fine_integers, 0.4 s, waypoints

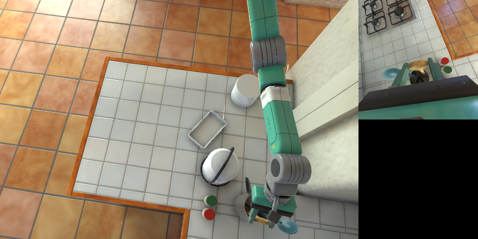R 766 -193 314, 53 -28 -80, -51 -86 -4, 49. Base. Camera 641 -417 1086, -31 10 -94, 29 96 1
76621,-19272,31399,27571,-7686,9319,4866,0,0,0

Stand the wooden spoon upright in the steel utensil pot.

76489,-19022,27799,27576,-7678,9333,4323,9,19,1
